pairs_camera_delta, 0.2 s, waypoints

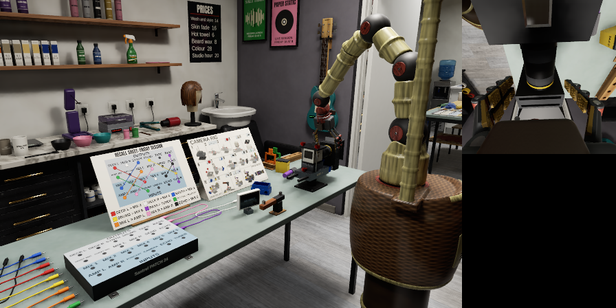R 505 -34 1773, 25 84 48, -70 -18 69, 110. Base. Camera 629, -1 -96 -27

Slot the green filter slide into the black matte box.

position x=-1 y=-34 z=-8 rotation rx=-0.1 ry=+0.3 rz=+0.0 | base forward=+0 left=+0 turn_left=+0.0
